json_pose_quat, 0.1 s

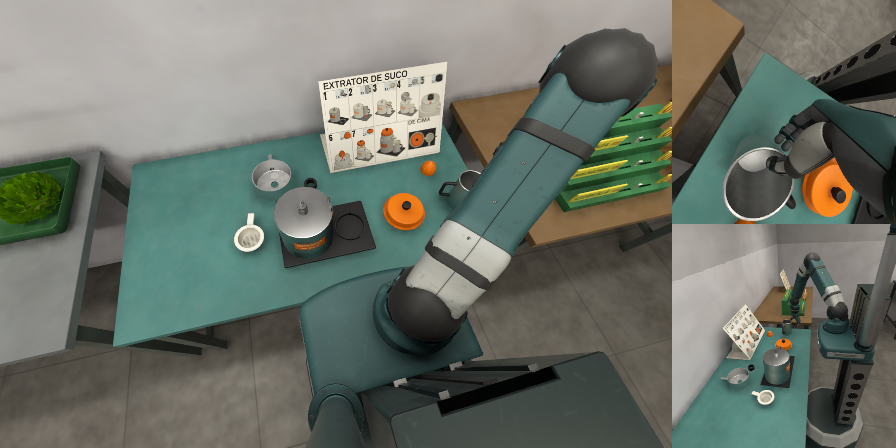R 359 -367 96, 58 -15 -80, -77 20 -60, 21, tips 15 24 124, 21 61 125, 4 59 125. Base. Head -14 63. Camera 1 157 848, 44 -11 -89, -25 -97 0
{"arm": {"position": [0.359, -0.367, 0.096], "rotation": [0.194, -0.581, 0.749, -0.250], "gripper": 0.021, "thumb": [0.015, 0.024, 0.124], "index": [0.021, 0.061, 0.125], "middle": [0.004, 0.059, 0.125]}, "base": [0.000, 0.000, 0.000], "head": [-0.248, 1.098]}

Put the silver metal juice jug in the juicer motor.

{"arm": {"gripper": 0.018, "thumb": [0.016, 0.023, 0.124], "index": [0.021, 0.057, 0.125], "middle": [0.004, 0.054, 0.125]}}
